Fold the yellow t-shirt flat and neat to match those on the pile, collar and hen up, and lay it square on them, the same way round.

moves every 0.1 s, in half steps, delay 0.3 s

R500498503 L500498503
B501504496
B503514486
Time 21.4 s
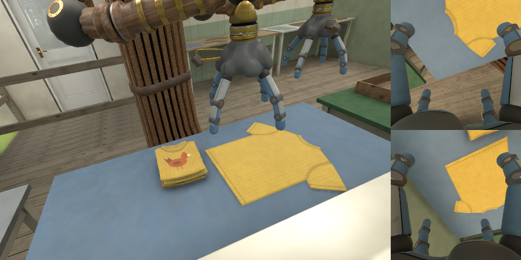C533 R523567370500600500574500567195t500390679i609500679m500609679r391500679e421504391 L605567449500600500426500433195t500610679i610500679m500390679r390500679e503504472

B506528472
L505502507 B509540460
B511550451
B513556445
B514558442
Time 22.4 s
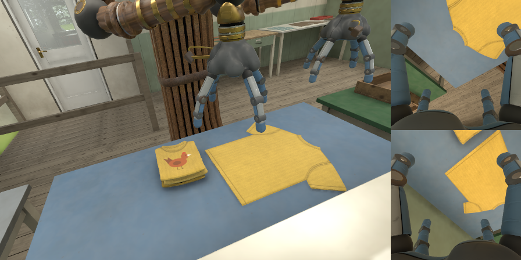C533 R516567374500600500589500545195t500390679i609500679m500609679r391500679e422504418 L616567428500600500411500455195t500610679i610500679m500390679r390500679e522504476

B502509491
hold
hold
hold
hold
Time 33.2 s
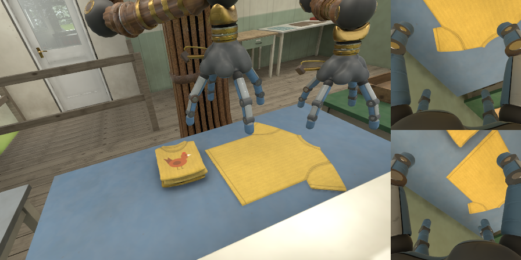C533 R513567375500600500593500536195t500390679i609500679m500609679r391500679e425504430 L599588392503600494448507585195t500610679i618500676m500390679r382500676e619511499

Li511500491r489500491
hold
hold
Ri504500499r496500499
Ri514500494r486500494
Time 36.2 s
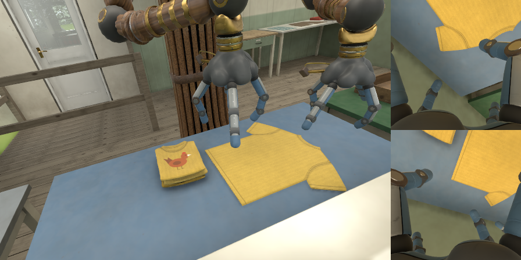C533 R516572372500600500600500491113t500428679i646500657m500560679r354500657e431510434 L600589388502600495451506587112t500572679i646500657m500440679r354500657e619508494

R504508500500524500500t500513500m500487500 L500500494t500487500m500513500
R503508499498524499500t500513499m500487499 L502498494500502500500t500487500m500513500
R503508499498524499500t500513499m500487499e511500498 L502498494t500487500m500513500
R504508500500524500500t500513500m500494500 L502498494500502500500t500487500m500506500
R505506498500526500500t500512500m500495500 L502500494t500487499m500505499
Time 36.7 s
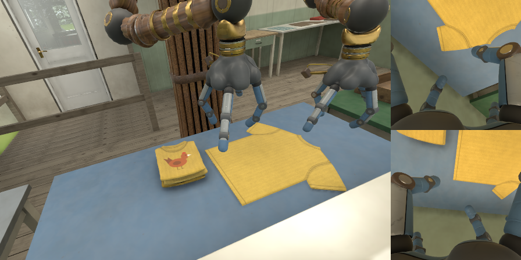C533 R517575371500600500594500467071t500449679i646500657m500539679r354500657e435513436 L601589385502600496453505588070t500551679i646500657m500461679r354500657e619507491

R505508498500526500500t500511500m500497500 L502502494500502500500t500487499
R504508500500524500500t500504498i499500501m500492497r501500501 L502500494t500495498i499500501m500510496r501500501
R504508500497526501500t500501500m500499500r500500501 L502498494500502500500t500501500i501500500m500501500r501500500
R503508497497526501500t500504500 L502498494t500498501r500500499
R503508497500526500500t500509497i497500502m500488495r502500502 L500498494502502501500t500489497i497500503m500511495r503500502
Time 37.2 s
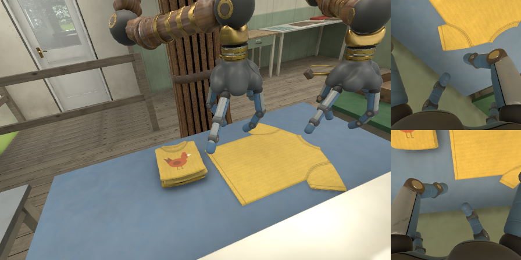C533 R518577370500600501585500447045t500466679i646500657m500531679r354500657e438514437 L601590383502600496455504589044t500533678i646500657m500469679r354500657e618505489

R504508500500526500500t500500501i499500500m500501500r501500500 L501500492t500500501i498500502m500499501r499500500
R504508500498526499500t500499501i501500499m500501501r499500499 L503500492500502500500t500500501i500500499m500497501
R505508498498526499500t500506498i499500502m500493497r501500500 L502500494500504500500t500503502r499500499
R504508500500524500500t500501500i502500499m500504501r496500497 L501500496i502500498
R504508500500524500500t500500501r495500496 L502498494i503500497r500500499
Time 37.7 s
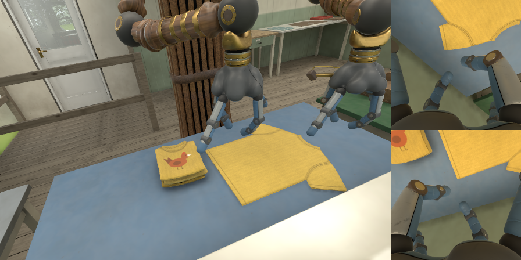C533 R520580369500600500569500427035t500470678i643500659m500524676r357500660e442515439 L602590380501600497456503590034t500529678i644500659m500476677r355500658e617503486

R503508499500526500500m500508503r497500497 L502498494500502500500i503500497r497500497
R503506497498526499500r497500497e511496493 L502500494i505500496r497500497
R504508500498524499500m500501501 L500500494500502500500i503500497r497500497
R503508499500524500500 L500498494
R504508500500524500500 L502498494500502500500i505500496r497500497
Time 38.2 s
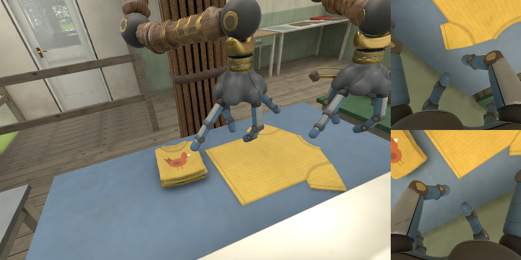C533 R521583367500600500546500411039t500470679i646500657m500529678r356500659e445517440 L603590378501600498458503591040t500530679i641500662m500470679r359500662e616501482

R505506498498524499500 L502500494i503500497r497500497
R505506498500524500500 L502500494500502500500r497500497
R503506499500524500500 L501498496i505500496
R503508499500522500500 L500498496500502500500i503500497r495500496
R503508499498522499500 L500500496r494500495
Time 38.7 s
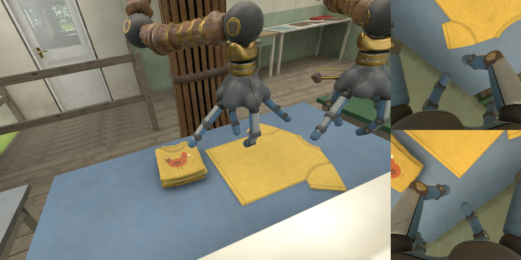C533 R522585366500600500524500403040t500470679i646500657m500530679r354500658e448517441 L603591376501600498460502592040t500530679i641500662m500470679r363500665e615499479

R503506499497522501500 L502498494502502501500i505500496
R504506500499520502500 L501498496i503500497r495500496
R504506500500520500500 L501500496500502500500r495500496
R503506499500520500500 L501500496i505500496r495500496
R502506501500520500500 L501498496500502500500i503500497r497500497
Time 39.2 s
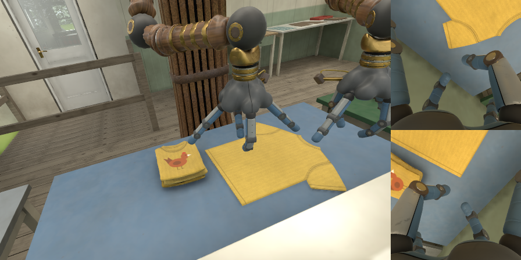C533 R523588365500600500505500400040t500470679i646500657m500530679r354500658e451518441 L603591374501600499461501592040t500530679i642500662m500470679r360500663e614498477

R503504499498518499500 L501498498
R503504499498516499500 L501498498i505500496r498500498
R502504501500516500500e505494487 L501498498500502500500i505500496
R502504501500516500500 L501498498
R501504498500516500500 L501498498i504500496
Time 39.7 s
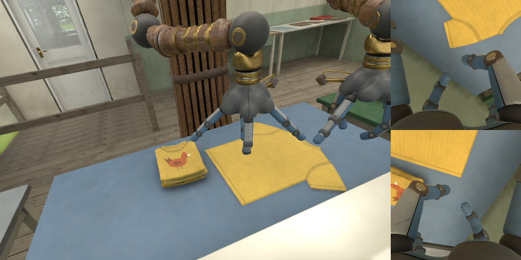C533 R525590364500600500485500401040t500470679i646500657m500530679r354500658e454518442 L604591372500600499463501593040t500530679i640500663m500470679r355500658e613496474

R502504501500514500500 L501498498i502500498
R502502501498512499500 L501498498500502500500
R502502501498512499500 L500498500
R501500503500508500500 L499498502
hold
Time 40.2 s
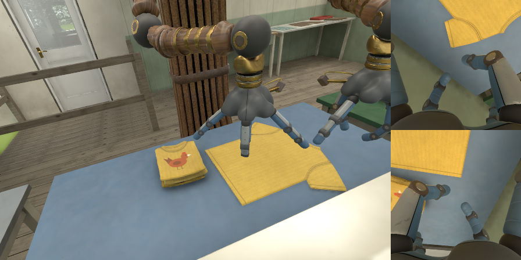C533 R525591364500600500472500404040t500470679i646500657m500530679r354500658e454518441 L604592370500600499464501593040t500530679i646500658m500470679r354500658e612495473

R499498502 L499498502
hold
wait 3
R500496506 L499496504
hold
hold
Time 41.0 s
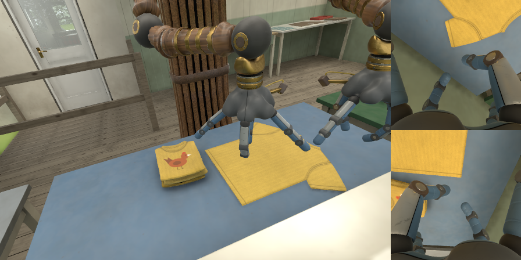C533 R525592363500600500468500405040t500470679i646500657m500530679r354500658e455518441 L604592370500600500464501593040t500530679i646500658m500470679r354500658e612495472

hold
hold
R499506502e503500491 L499506502e497496486
R499518502e503514491 L500518504e497508486
R499530502e505526493 L500528504e493524489
R499540502e505534493 L499538502e490532488
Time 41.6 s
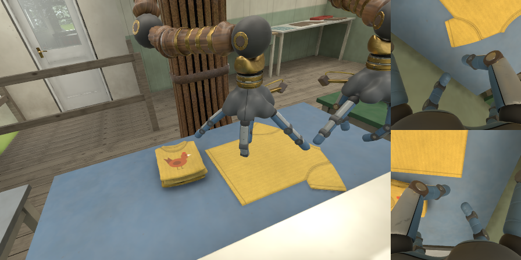C533 R526592364500600500468500405040t500470679i646500657m500530679r354500658e455519441 L604592370500600499464501593040t500530679i646500658m500470679r354500658e612495472

R499548502e505538493 L499548502e488536487
R499550502e505538493 L499550504e488538487
R499544504e505538493 L500542504e491536490
R499538504e505536493 L500536504e493536491
R499538504e505536493 L500536504e491534490
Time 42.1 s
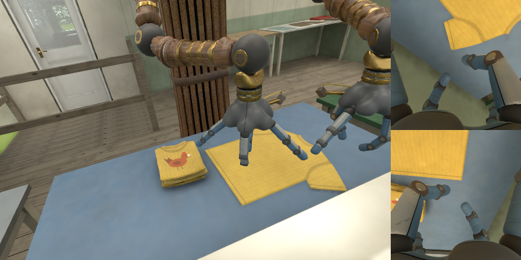C533 R526603364500600500468500405040t500470679i646500657m500530679r354500658e455529441 L604603370500600500464500593040t500530679i646500658m500470679r354500658e611505471

R499538502e505534493 L499540504e490534488
R499536502e503534491 L499536504e492532488
R499536502e503534491 L499536502e493532489
R499538502e503536492 L499536502e493534489
R499540502e505538493 L499540504e491536490
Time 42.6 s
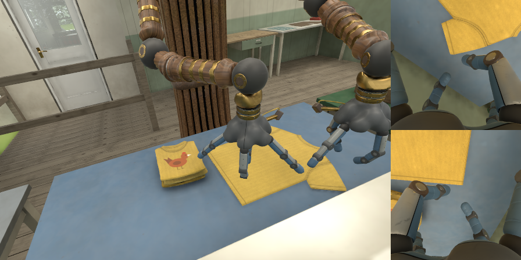C533 R526614364500600500468500405040t500470679i646500657m500530679r354500658e455540442 L604614370500600500464500593040t500530679i646500658m500470679r354500658e611516471

R499540502e505536493 L500540504e491536490
R499538504e503536492 L500538504e493534491
R499536504e503536492 L499534502e493534491
R499536502e503536492 L499534502e493534491
R499532502e503536492 L499530504e496534492
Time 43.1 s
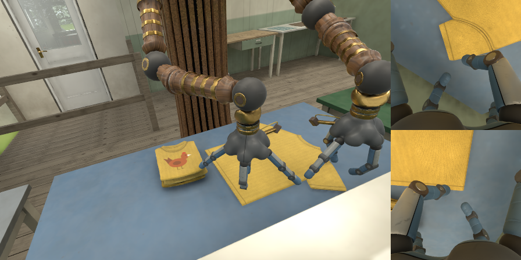C533 R526626364500600500468500405040t500470679i646500657m500530679r354500658e455552442 L604626370500600500464500593040t500530679i646500658m500470679r354500658e612527471

R499520502e503530492 L499520504e498528493
R499508502e503512492 L500508504e495512492
hold
hold
hold
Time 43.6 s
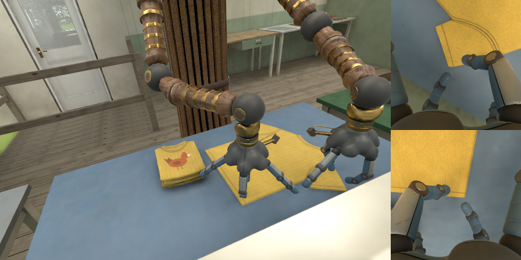C533 R525634364500600500468500405040t500470679i646500657m500530679r354500658e455560442 L604633370500600500464501593040t500530679i646500658m500470679r354500658e612536472

L497500501
hold
R499502502 L499502502
R499508502 L500506504
R499512504 L500510506
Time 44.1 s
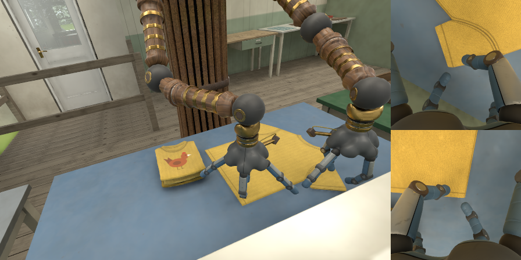C533 R525634364500600500468500405040t500470679i646500657m500530679r354500658e455561441 L604634370500600500464501593040t500530679i646500658m500470679r354500658e612536472

R499514504 L500514506
R499516504 L500516504
R497516501 L499516504
R497516501 L498518506
R499518502 L500518506
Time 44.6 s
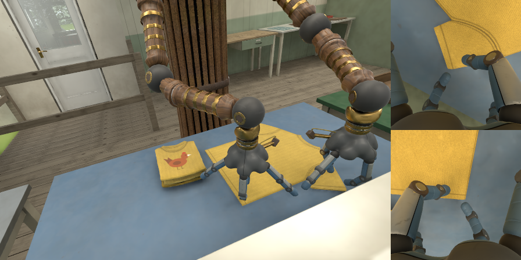C533 R525637364500600500468500405040t500470679i646500657m500530679r354500658e455561442 L604636370500600500464500593040t500530679i646500658m500470679r354500658e611537471

R499516504 L500516506
R499514502 L500514506
R497514501 L499512504
R499510502 L499510504
R499506502 L500506504
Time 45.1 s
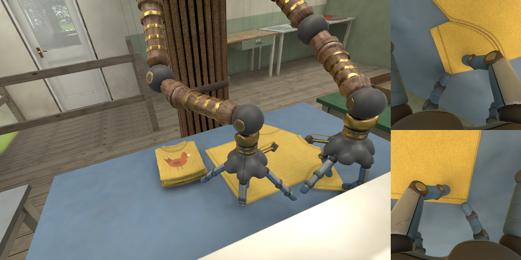C533 R525642364500600500468500405040t500470679i646500657m500530679r354500658e456561442 L604642371500600500464500593040t500530679i646500658m500470679r354500658e609537471

L499502504500500500500
L499502504
Rt500499500 Lm500500501
hold
hold
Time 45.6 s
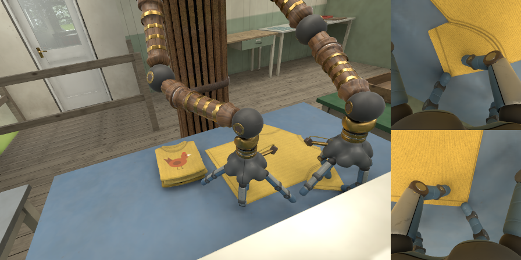C533 R525644364500600500468500405039t500471679i646500657m500530679r354500658e457561442 L604644371500600500464500593039t500529679i646500658m500470678r354500658e607537470

L499504504
R499502504
R499504504 L500506504m500499501
Lm500498501
R499504502t500499501m500501500 L498508506
hold
Lt500501501
Lm500497501
Rm500501501 Lt500502501
